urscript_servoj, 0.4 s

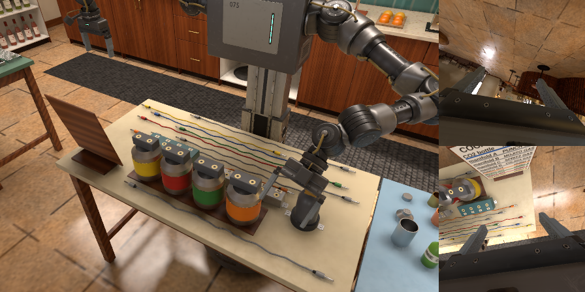R joints -5 121 -2 121 -67 22 127, 344 -531 448, 0 0 -100, 0 -100 0, 110. L joints 57 63 -70 112 -32 -34 -71, 607 335 309, 74 -22 -63, 13 97 -19, 110. Torso joints 925. Base. Camera 1136 451 935, -67 -38 -63, -50 87 0
servoj([-0.0850, 2.1115, -0.0363, 2.1179, -1.1638, 0.3885, 2.2125]) # right
rq_move(0) # right
servoj([0.9886, 1.1004, -1.2229, 1.9620, -0.5616, -0.5877, -1.2438]) # left
rq_move(0) # left
set_torso([0.925])
set_base([0.000, 0.000, 0.0000])

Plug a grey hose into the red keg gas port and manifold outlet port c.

servoj([-0.0878, 2.1117, -0.0354, 2.1171, -1.1631, 0.3872, 2.2125]) # right
servoj([0.8329, 1.2590, -1.1902, 1.9394, -0.4850, -0.7605, -1.0663]) # left
